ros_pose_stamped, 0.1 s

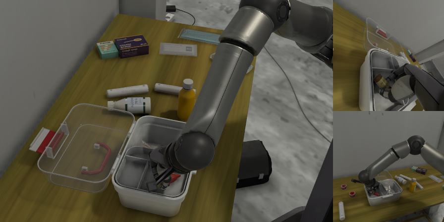R 535 -130 79, 0 0 -100, -5 -100 0, 8, tips 13 25 104, 13 52 105, 6 38 53, -8 35 47. Camera 872 393 801, -42 -64 -64, -85 52 4
pose: {position: {x: 0.5348, y: -0.1301, z: 0.0787}, orientation: {x: -1.000, y: 0.026, z: 0.002, w: 0.002}}
gripper: {position: 0.0076}
thumb: {thumb_x: 0.0131, thumb_y: 0.0250, thumb_z: 0.1039}
index: {index_x: 0.0132, index_y: 0.0521, index_z: 0.1047}
middle: {middle_x: 0.0057, middle_y: 0.0382, middle_z: 0.0525}
ring: {ring_x: -0.0084, ring_y: 0.0353, ring_z: 0.0471}

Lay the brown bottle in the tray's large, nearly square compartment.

pose: {position: {x: 0.5347, y: -0.1300, z: 0.0785}, orientation: {x: -1.000, y: 0.026, z: 0.002, w: 0.002}}
gripper: {position: 0.0000}
thumb: {thumb_x: 0.0131, thumb_y: 0.0280, thumb_z: 0.1029}
index: {index_x: 0.0137, index_y: 0.0486, index_z: 0.1037}
ring: {ring_x: -0.0084, ring_y: 0.0348, ring_z: 0.0479}
